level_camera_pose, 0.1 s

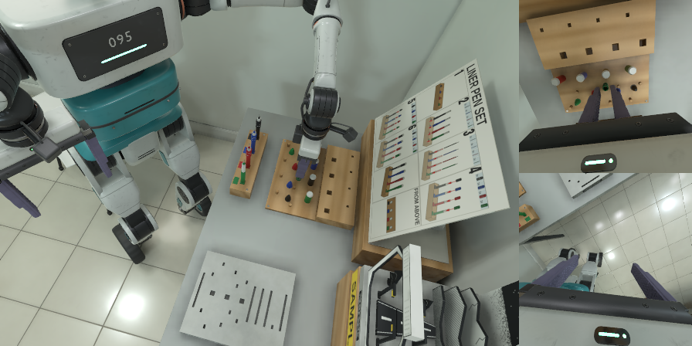R -318 556 319, 0 100 0, -75 0 -66, 128. L 175 758 527, 0 100 0, -24 0 -97, 24. Base. Camera 817, 6 83 56, 100 -7 0
R421639330500600500425500434128 L544690382500600500476500403024 B500500500

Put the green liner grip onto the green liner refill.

L544692382500600500476500403024
